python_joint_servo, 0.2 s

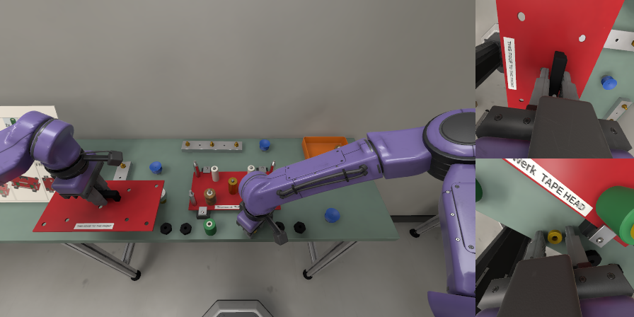R joints 103 23 57 118 -73 -70 66, 363 -46 13, 0 0 -100, 71 -71 0, 34. L joints 139 85 43 127 59 108 -84, 392 340 152, 0 0 -100, 100 1 0, 20. Torso joints 788. Base. Head 0 52. Camera 126 1 637, 62 0 -78, 0 -100 0
right.servo_j([1.804, 0.401, 0.989, 2.061, -1.269, -1.218, 1.154])
right.gripper.move(0.034)
left.servo_j([2.426, 1.479, 0.747, 2.215, 1.037, 1.888, -1.465])
left.gripper.move(0.020)
torso.move(0.788)
base.move(0.000, 0.000, 0.000)
head.move(0.000, 0.901)

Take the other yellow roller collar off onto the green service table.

right.servo_j([1.831, 0.409, 1.000, 2.077, -1.239, -1.231, 1.153])
left.servo_j([2.429, 1.478, 0.750, 2.216, 1.038, 1.895, -1.466])
left.gripper.move(0.000)
head.move(-0.003, 0.900)
